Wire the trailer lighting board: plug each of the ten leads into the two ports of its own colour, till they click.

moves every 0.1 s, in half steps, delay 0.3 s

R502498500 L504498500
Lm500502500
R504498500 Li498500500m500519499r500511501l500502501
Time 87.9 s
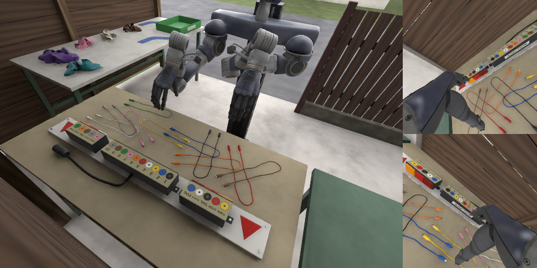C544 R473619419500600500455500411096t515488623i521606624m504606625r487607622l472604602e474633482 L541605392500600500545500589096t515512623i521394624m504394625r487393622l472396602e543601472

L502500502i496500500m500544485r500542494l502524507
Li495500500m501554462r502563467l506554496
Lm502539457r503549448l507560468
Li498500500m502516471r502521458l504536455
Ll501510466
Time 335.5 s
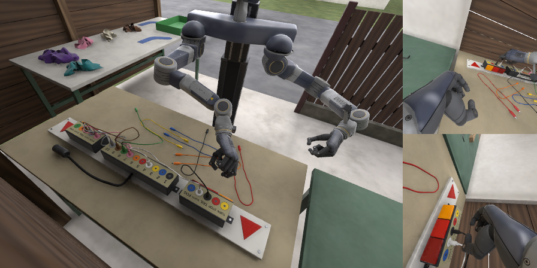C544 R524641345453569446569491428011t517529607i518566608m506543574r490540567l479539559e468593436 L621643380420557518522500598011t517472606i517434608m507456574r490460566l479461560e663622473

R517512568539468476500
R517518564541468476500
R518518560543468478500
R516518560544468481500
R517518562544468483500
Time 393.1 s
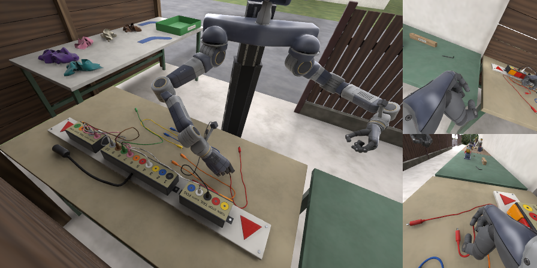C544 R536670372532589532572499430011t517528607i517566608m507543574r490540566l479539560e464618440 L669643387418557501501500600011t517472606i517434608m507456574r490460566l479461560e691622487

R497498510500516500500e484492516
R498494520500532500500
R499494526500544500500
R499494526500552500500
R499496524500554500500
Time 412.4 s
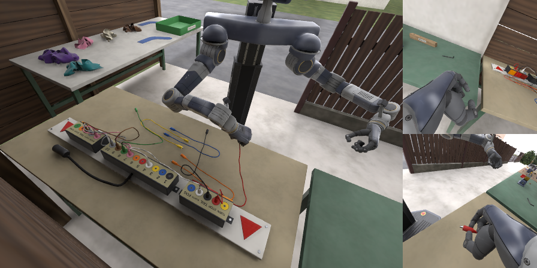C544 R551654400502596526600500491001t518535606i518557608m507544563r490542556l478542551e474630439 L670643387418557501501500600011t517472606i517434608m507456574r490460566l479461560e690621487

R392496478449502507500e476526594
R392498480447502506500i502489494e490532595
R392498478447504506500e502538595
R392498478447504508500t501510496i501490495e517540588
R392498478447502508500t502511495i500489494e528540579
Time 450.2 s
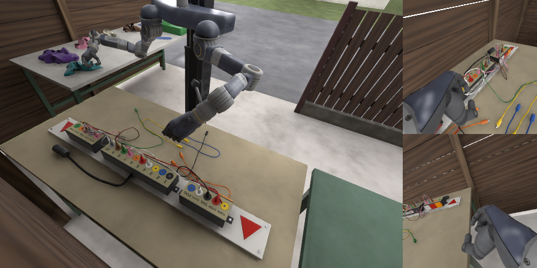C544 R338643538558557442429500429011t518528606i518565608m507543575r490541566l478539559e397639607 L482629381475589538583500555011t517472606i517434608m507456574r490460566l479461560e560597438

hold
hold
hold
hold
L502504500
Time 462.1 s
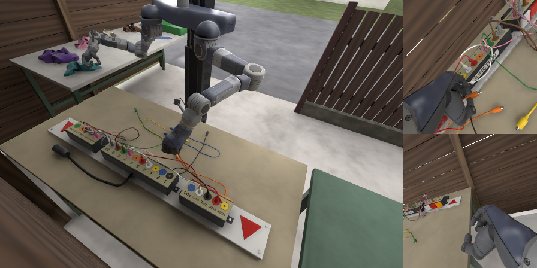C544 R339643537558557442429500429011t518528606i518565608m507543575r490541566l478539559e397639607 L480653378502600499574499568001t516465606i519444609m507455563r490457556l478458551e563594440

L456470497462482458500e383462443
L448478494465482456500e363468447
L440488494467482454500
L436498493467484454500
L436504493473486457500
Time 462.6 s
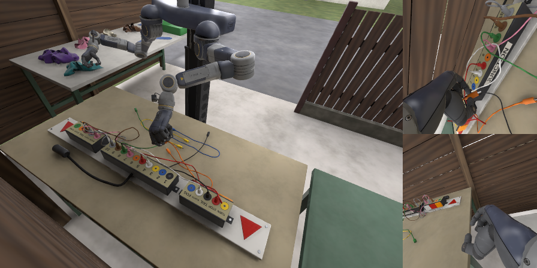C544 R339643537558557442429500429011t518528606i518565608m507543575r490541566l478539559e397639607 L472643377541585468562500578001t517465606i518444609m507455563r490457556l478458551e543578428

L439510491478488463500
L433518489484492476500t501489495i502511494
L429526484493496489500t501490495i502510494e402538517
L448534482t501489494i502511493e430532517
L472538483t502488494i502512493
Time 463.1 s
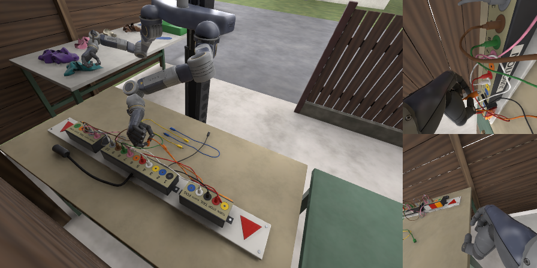C544 R338643537558557442429500429011t518528606i518565608m507543575r490541566l478539559e397639607 L456641374574551457550500586001t517465606i518444609m507455563r490457556l478458551e503581421

L491526489500502500500t503487494i502513492
Lt502491496i498509495
Lt503493497i498506496
Lt502493497
Li501507496
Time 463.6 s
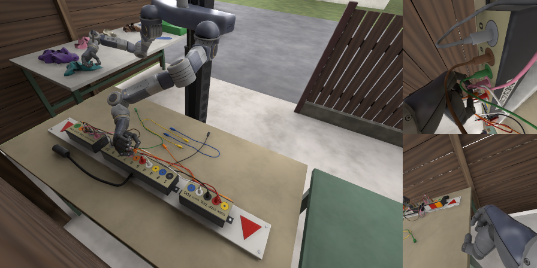C544 R338643537558557442429500429011t518528606i518565608m507543575r490541566l478539559e397639607 L444649370578545457548500588000t516466607i522445609m507455563r490457556l478458551e487589425

hold
L504500500498500500500
L504506498494498497500
L504510498490498495500
L502512498489500493500
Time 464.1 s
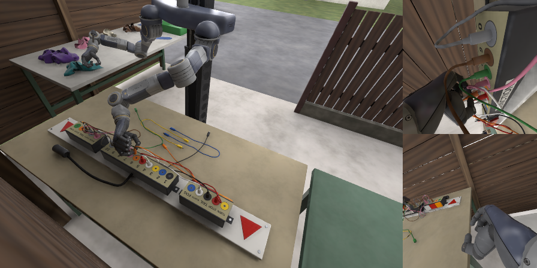C544 R338643537558557442429500429011t518528606i518565608m507543575r490541566l478539559e397639607 L444649370578546456549500587001t517466607i519444609m507455563r490457556l478458551e487589425

L502512496489500493500
L504512498
L502508500
L502506500
L502508500
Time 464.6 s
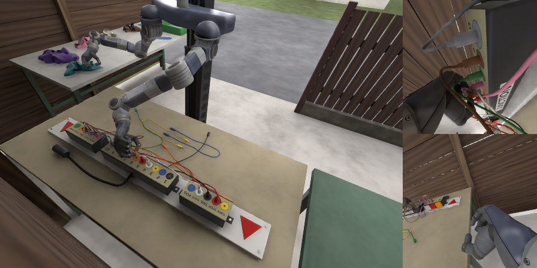C544 R338643537558557442429500429011t518528606i518565608m507543575r490541566l478539559e397639607 L445651369580538454549505587001t517466607i519444609m507455563r490457556l478458551e484592426

L504510500t502491496i501509495
L502510500500500502500t502490495
L502510500507500511500t502488494i502511493
L500510500514502522500i503512493
L500508502515502528500t503486493i503513492
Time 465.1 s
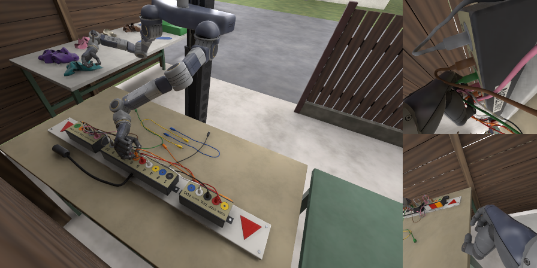C544 R338643537558557442429500429011t518528606i518565608m507543575r490541566l478539559e397639607 L445653369580538453548505587001t516466607i519444609m507455563r490457556l478458551e484594426

L500508504517502530500i503513492e536486488
Re498500500 L498508504519502530500
L495506506517502530500
L497506506510502519500
hold
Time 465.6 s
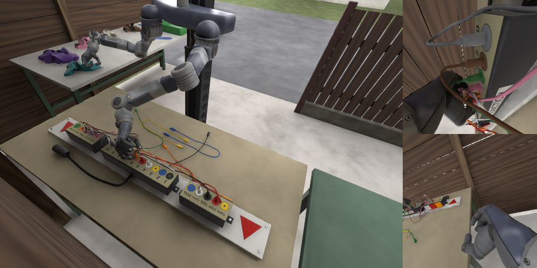C544 R339642537558557442429500429011t518528606i518565608m507543575r490541566l478539559e397638607 L444654369570557457548506587001t515466606i518444609m507455563r490457556l478458551e492592424

hold
L498504504502500500500
hold
hold
L499506506498502502500t504484491i503516489m500500501l500500501
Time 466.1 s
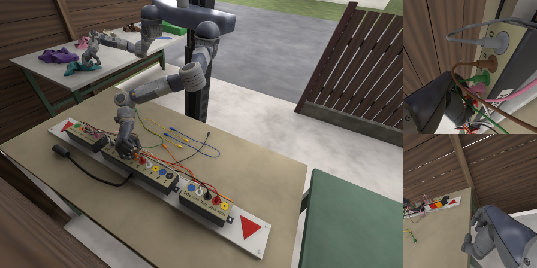C544 R338643537558557442429500429011t518528606i518565608m507543575r490541566l478539559e397639607 L443655370561569461548506587001t515466607i518444609m507455563r490457556l478458551e498591422

L499508508496502504500t506475484i506523481r500500501
L499512508498500504500t507471479i507527476
L499514506e494504501
L498516504r500500499e490502503
Re500500500 L498518504i507528475m500500499l500500499
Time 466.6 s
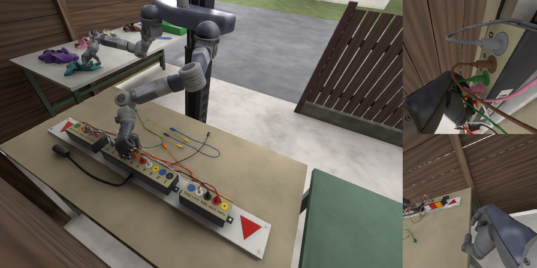C544 R338643537558557442429500429011t518528606i518565608m507543575r490541566l478539559e397639607 L443655370560569460548508587001t515465606i519444610m507455563r490457556l478458551e498591422

L498520504
L497522506
L498522504502502500500
hold
hold
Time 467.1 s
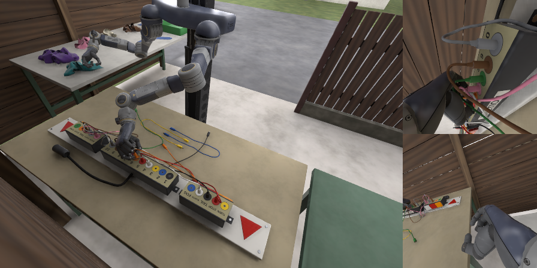C544 R339643538558557442429500429011t518528606i518565608m507543575r490541566l478539559e397639607 L443657371560569459548510587000t515464606i518443610m507455563r490457556l478458551e497593422

L498512502
L500506502e500494500
L500502500e500494500
L500498500e500496500
Le500498500
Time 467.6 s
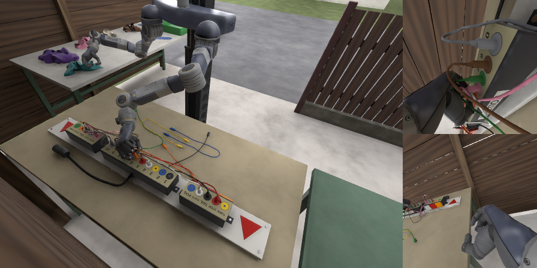C544 R339643537558557442429500429011t518528606i518565608m507543575r490541566l478539559e397639607 L443657371560569459548510587000t514464606i518443610m507455562r490457556l478458551e497593422

hold
hold
hold
Lt507472479
Lt506479486i505522483m500500503r500501502l501501501
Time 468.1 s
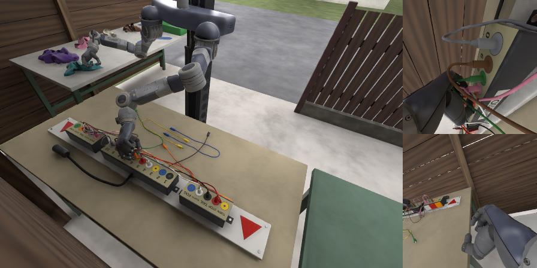C544 R338643537558557442429500429011t518528606i518565608m507543575r490541566l478539559e397640607 L443657371560569460548509587000t515464606i518443610m507455562r490457556l478458551e498591422

Lt504493496i502506493m500501506r500502507l501502505
Lt503506501i499493498m500501510r500502505l500501506
Lt502508501i498491498m500501508r500501503l500501507
Lt502509502i498491499m499500505r500500502
Lt500504500i499493500r500500502l501501503
L502498500t500500499m500500501r500500502
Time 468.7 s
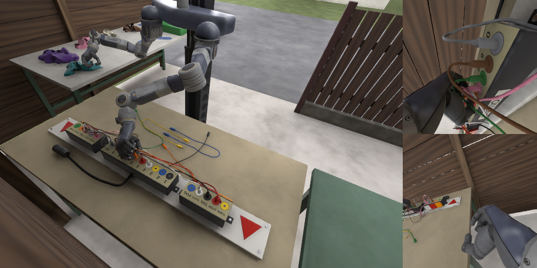C544 R338643537558557442429500429011t518528606i518565608m507543575r490541566l478539559e397639607 L443657370560569460548509587001t516465606i519442608m507456569r490459561l478460555e498591422

L502494500r500500502
L504472502r500500502
L507444507r500500502
L516424524502500502500i500501501
L526418539503502506500i500503500e547448497
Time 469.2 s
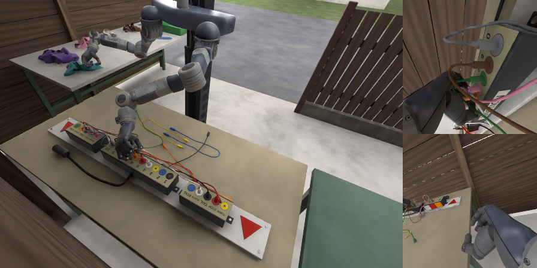C544 R338643537558557442429500429011t518528606i518565608m507543575r490541566l478539559e397639607 L443656371560569459549509587013t518472607i517432607m506457574r490460564l479461560e498591422

L537442548512510515500e575452498
L543472551521516526500i500502500e602472501
L545498547528520535500e628500508
L545514545532524540500e641520519
L544524541536526540500e637530533
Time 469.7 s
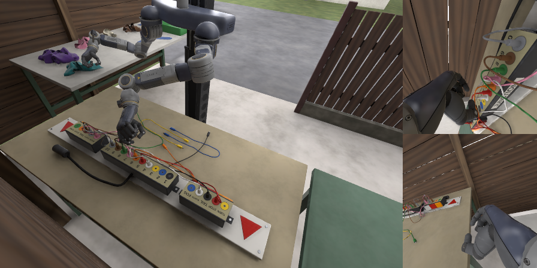C544 R338643537558557442429500429011t518528606i518565608m507543575r490541566l478539559e397639607 L447639378554574460551508585012t518472606i517434608m506457574r490460566l479461560e509580421

L542526539540526539500
L539528534542526539500
L535528530542524537500
L535534528542524535500
L533538526543526533500
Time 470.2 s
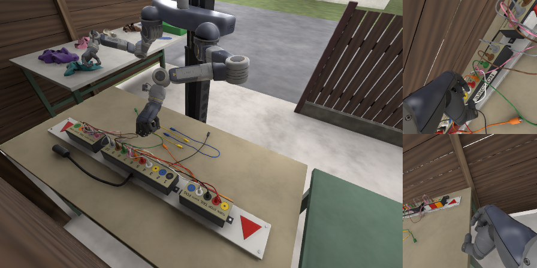C544 R339643537558557442429500429011t518528606i518565608m507543575r490541566l478539559e396640607 L457644391517596479567504574011t518472606i517434608m506457574r490460566l479461560e545585428

L531546526543526529500
L529552525543524527500
L524556523536520522500e497574524
L516558518527516515500
L509560511515510506500
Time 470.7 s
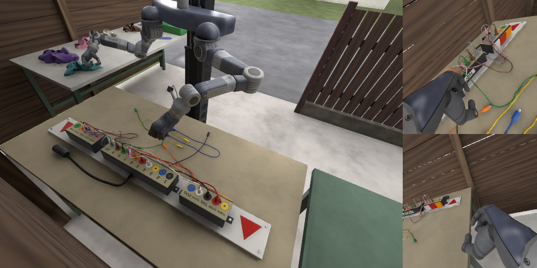C544 R339643537558557442429500429011t518528606i518565608m507543575r490541566l478539559e396640607 L465653400486597518582501558011t518472606i517434608m506457574r490460566l479461560e563603442

L505554507
L504532504
L502510502
hold
hold
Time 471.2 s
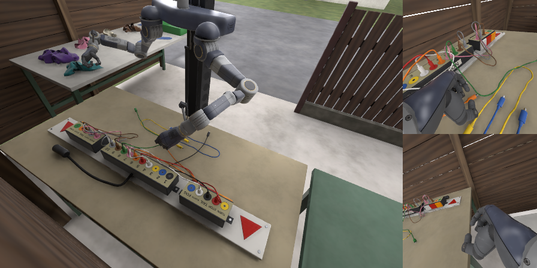C544 R338643537558557442429500429011t518528606i518565608m507543575r490541566l478539559e397639607 L468669404478589540588500548011t518472606i517434608m506457574r490460566l479461560e561619446

L496512496500510500500
L493526493500520502500
L491532493500520502500e468510478
L494532495498514500500
L500526498498508498500
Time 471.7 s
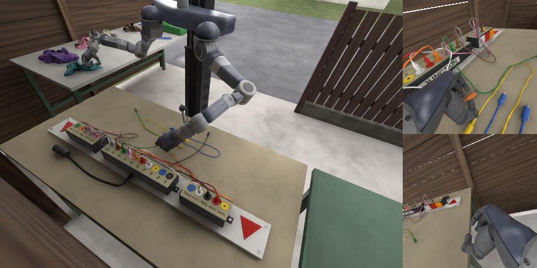C544 R339643537558557442429500429011t518528606i518565608m507543575r490541566l478539559e397639607 L468672404480589541590500543011t518472606i517434608m506457574r490460566l479461560e559620445

L502518502
L502508500
L502504500
L502504500500500500500
hold
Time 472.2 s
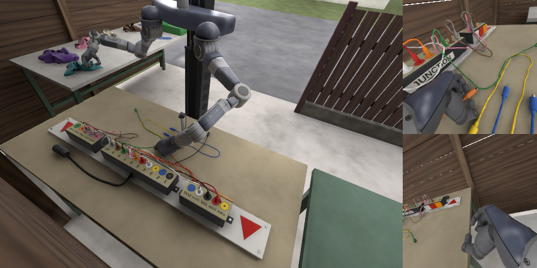C544 R339643537558557442429500429011t518528606i518565608m507543575r490541566l478539559e397639607 L467679403484589542594500535011t518472606i517434608m506457574r490460566l479461560e554623442

Lt499497500i500504500
Lt500496500i501505500
hold
Lt499497500i500505500
Li500504500
Lt499498500i500504500
Lt499500499i500501499
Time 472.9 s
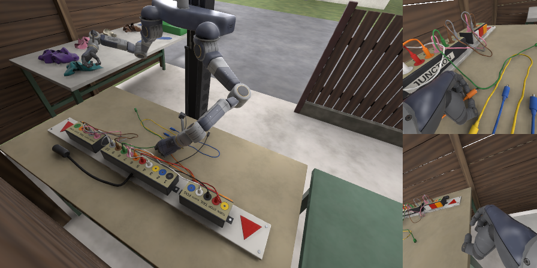C544 R338643537558557442429500429011t518528606i518565608m507543575r490541566l478539559e397639607 L467679403484589542594500534006t518469606i518439607m506457574r490460566l479461560e553623442

Lt500495497i501505497m500500497r500500498l500500498
Lt501491496i502508495r500500497l501500497
Lt501491496i502509495m500500497
Lt501490497i502510496m500500497r500500497l501499497
L502500502m500500497r500500497
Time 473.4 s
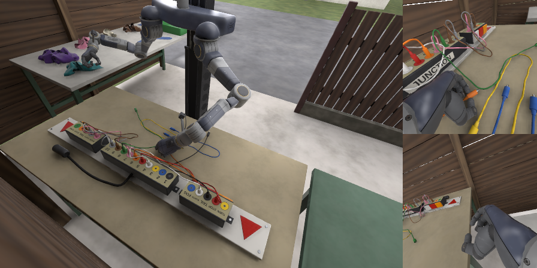C544 R338643537558557442429500429011t518528606i518565608m507543575r490541566l478539559e397639607 L467679403484589542594500534003t518467605i518442607m507457573r490460565l479461559e553623442

Lm500500497l500500498
Li501511494m500500497r500500497l500500498
hold
Lt502491496m500500497r500499497l500499498
hold
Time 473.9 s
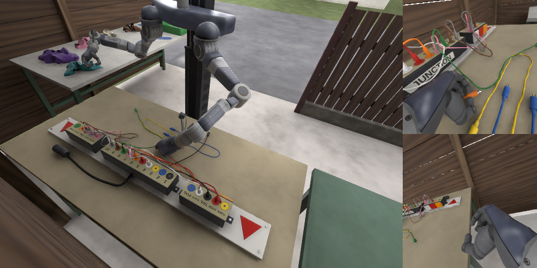C544 R339643537558557442429500429011t518528606i518565608m507543575r490541566l478539559e397639607 L467679403484589542594500535000t517465605i520443608m507457568r491460561l479460555e554623442

hold
Lt504491495i496510493m500499498r499499499l500499498
hold
hold
Li495511493r500499499
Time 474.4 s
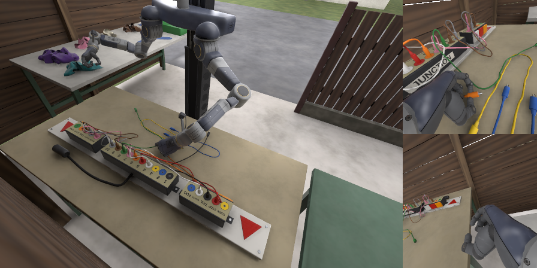C544 R338643537558557442429500429011t518528606i518565608m507543575r490541566l478539559e397639607 L467679403484589542594500535000t517465605i525444607m507457564r491459557l479460553e554623442

Lt501489495i494510495m500499500
L498488504
L491464505
L479442512t501491496i502510494r500499500
L464430520t501495498i501507496l500499500e500466482
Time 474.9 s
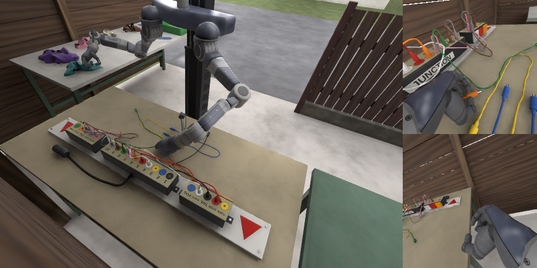C544 R338643537558557442429500429011t518528606i518565608m507543575r490541566l478539559e397639607 L467679403484589543594500534000t518465605i519443607m507455563r490458556l478459551e554623442

L446434530t501496498i501506497e492464477
L434448537e481472474
L425462540e469480470
L421470542e463482470
L421476542498500500500e459482469
